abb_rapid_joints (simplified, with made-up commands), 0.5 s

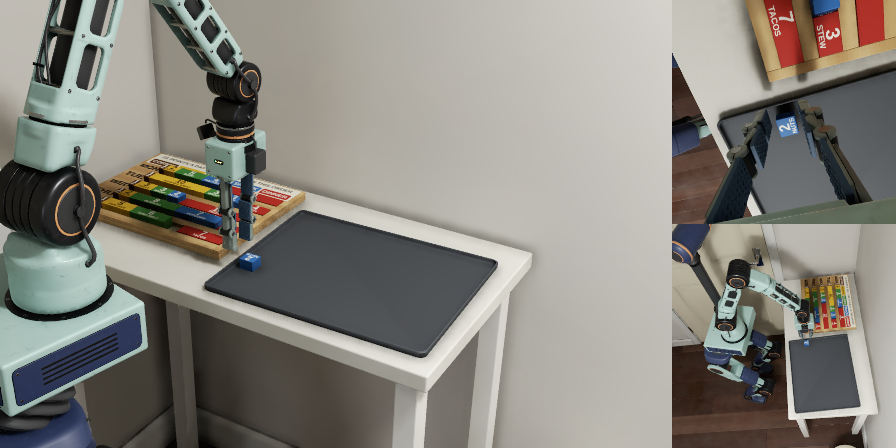R joints -12 19 -4 124 3 37 82, 410 56 64, -1 1 -100, 97 23 -1, 35. Torso joints 302. Base. Camera -548 -1069 845, 65 60 -46, 69 -73 1
MoveAbsJ [-11.8,19.4,-4.2,124.4,3.1,36.7,82.3], v10, fine, tool0;
g_MoveTo 35.1;
Set_torso [302.5];
Set_base [0.0,0.0,0.0];

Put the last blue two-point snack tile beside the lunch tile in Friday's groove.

MoveAbsJ [-9.0,20.3,-4.9,124.7,3.1,35.4,78.4], v60, fine, tool0;
Set_base [-0.2,0.1,0.0];
